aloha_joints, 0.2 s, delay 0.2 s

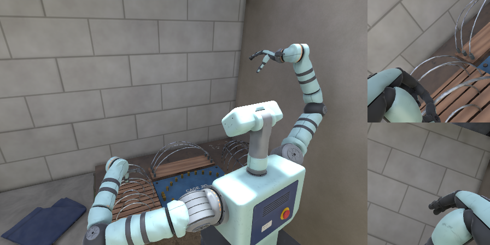R joints 137 98 -60 90 -118 99 -160, 378 -350 688, 62 35 -70, 78 -28 55, 81, tips 13 -10 103, 18 89 104, 3 90 105. L joints 32 74 -16 109 91 -73 46, 506 331 156, 5 -14 -99, -98 20 -8, 0, tips 14 -33 90, 16 -44 91, 5 -37 56. Torso joints 290. Base. Camera -331 513 827, 78 -48 -40, -53 -85 0
[0.552, 1.291, -0.286, 1.904, 1.597, -1.279, 0.794, 0.00, 0.014, -0.033, 0.090, 0.016, -0.044, 0.091, 0.005, -0.037, 0.056, 2.384, 1.703, -1.049, 1.573, -2.054, 1.723, -2.786, 1.00, 0.013, -0.010, 0.103, 0.018, 0.089, 0.104, 0.003, 0.090, 0.105, 0.290, 0.000, 0.000, 0.000]

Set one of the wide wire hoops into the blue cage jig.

[0.765, 1.333, -0.303, 1.897, 1.841, -1.443, 0.786, 0.00, 0.018, -0.050, 0.078, 0.020, -0.028, 0.078, 0.005, -0.037, 0.055, 2.385, 1.702, -1.049, 1.571, -2.055, 1.724, -2.787, 1.00, 0.013, -0.010, 0.103, 0.018, 0.089, 0.104, 0.003, 0.090, 0.105, 0.290, 0.000, 0.000, 0.000]
